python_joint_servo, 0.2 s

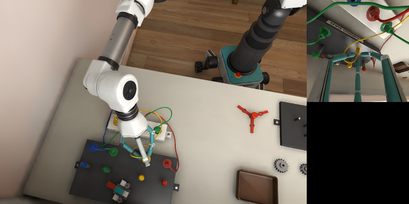R joints 109 84 -113 58 -61 60 70, 603 -682 861, 48 14 -87, 18 95 25, 22, tips 0 -17 200, 15 9 200, -16 9 199. Torso joints 253. Base. Camera 690 -656 1556, -38 3 -93, 11 99 -1
arm.servo_j([1.903, 1.462, -1.966, 1.011, -1.057, 1.051, 1.219])
arm.gripper.move(0.022)
arm.move_thumb(0.000, -0.017, 0.200)
arm.move_index(0.015, 0.009, 0.200)
arm.move_middle(-0.016, 0.009, 0.199)
torso.move(0.253)
base.move(0.000, 0.000, 0.000)

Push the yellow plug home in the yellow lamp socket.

arm.servo_j([1.899, 1.460, -1.966, 1.004, -1.051, 1.051, 1.212])
arm.gripper.move(0.013)
arm.move_thumb(0.000, -0.011, 0.200)
arm.move_index(0.010, 0.006, 0.200)
arm.move_middle(-0.012, 0.007, 0.199)
